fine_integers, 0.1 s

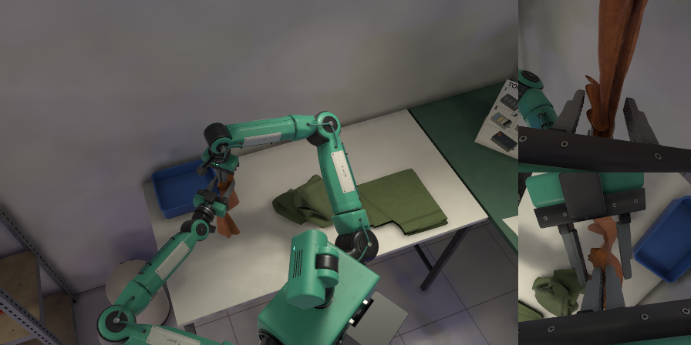R 547 -135 369, 0 0 -100, 96 27 0, 4. L 547 -142 343, 26 -97 2, 97 26 2, 51. Base. Camera -149 489 1650, 39 -45 -80, -77 -64 -1
54687,-13541,36940,19011,24972,-36,440,54675,-14151,34267,10158,12959,-10054,5062,0,0,0

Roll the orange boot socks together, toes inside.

54645,-13566,36967,18994,24977,-40,418,54997,-15263,34287,10151,12951,-10051,4809,-3,1,-1
